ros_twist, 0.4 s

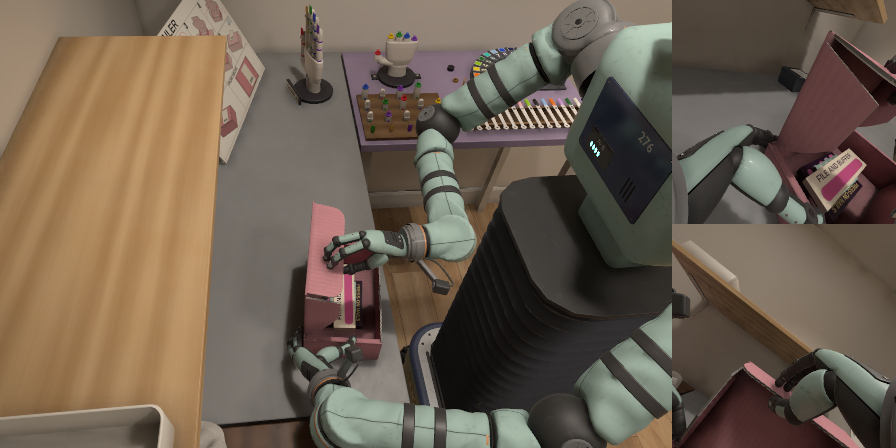R 505 46 183, 82 15 -56, 57 -7 82, 17, tips 13 30 103, 18 57 105, 3 62 106. L 527 108 57, -47 -74 -48, -88 39 26, 81, tips 17 9 102, 18 -89 104, 4 -90 105. Base. Camera 591 481 837, -11 -62 -77, -99 11 5

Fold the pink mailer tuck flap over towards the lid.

right_twist: {linear: {x: -0.004, y: -0.001, z: -0.039}, angular: {x: 0.02, y: 0.07, z: 0.00}}
right_gripper: {position: 0.037}
right_thumb: {thumb_x: -0.003, thumb_y: -0.026, thumb_z: 0.002}
right_index: {index_x: 0.000, index_y: 0.016, index_z: 0.001}
right_middle: {middle_x: 0.002, middle_y: 0.020, middle_z: 0.000}
left_twist: {linear: {x: 0.000, y: 0.000, z: 0.000}, angular: {x: 0.00, y: 0.00, z: 0.00}}
left_gripper: {position: 0.071}
left_thumb: {thumb_x: 0.000, thumb_y: 0.000, thumb_z: 0.000}
left_index: {index_x: 0.000, index_y: 0.000, index_z: 0.000}
left_middle: {middle_x: -0.002, middle_y: -0.001, middle_z: 0.000}
cmd_vel: {linear: {x: 0.000, y: 0.000}, angular: {z: 0.000}}
